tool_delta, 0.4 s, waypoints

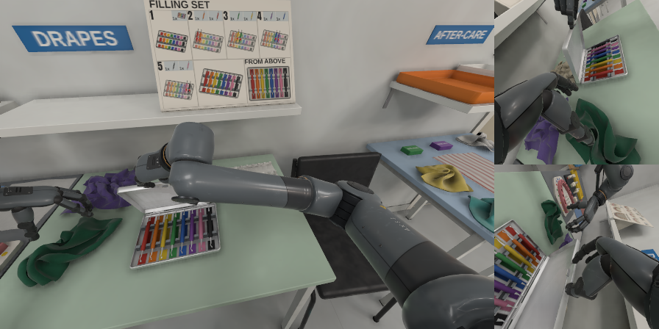R -225 334 353, -14 83 54, -99 -9 -10, 28, tips 16 16 123, 26 76 125, 6 45 63, -13 42 57. L -484 411 277, 1 100 -1, -73 0 -69, 94, tips 17 9 123, 29 -102 125, 6 -102 125, -18 -102 121. Base. Head -8 38. Camera 1321, 0 62 79, 100 0 0

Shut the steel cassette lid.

R550492494501509499485t501515497i499482496m500500500r500499501 L500500499500500500499t500500500i500500500m500500500r500500500 B500500500 E500500
